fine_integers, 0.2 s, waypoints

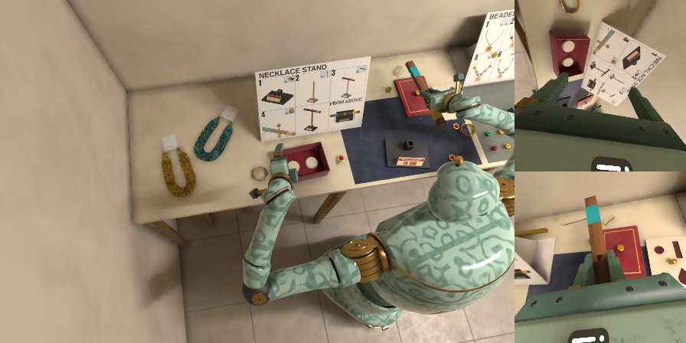R 556 -321 976, 74 -7 -67, -11 -99 -2, 26. L 467 323 1092, 60 -42 -68, 74 -4 68, 110. Base. Camera 146 554 2109, 31 -13 -94, -39 -92 0
55574,-32055,97569,28360,-1608,12729,2567,46739,32342,109186,18198,14687,2852,11000,0,0,0

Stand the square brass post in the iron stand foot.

55622,-31866,97618,28337,-1594,12718,0,46803,32556,109085,18184,14689,2823,11000,640,2766,-358
